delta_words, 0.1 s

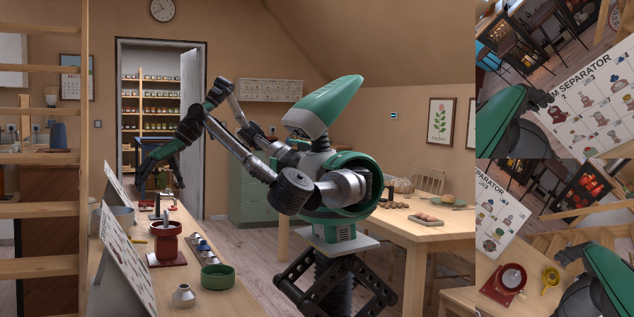R -149 136 1692, 0 100 -1, -95 -1 -31, 96, tips 15 -12 123, 23 106 124, 6 106 125, -10 40 66, -21 39 60. L -207 236 1244, 0 100 0, 95 0 30, 96, tips 15 12 123, 21 -106 124, 4 -106 125, -13 -107 122, -28 -104 102. Base. Camera 598, 0 12 99, 100 -2 0

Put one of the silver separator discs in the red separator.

R left 1 away 1t500500500i500500500m500500500r500500500l500500500 L left 1 away 1 B503556496
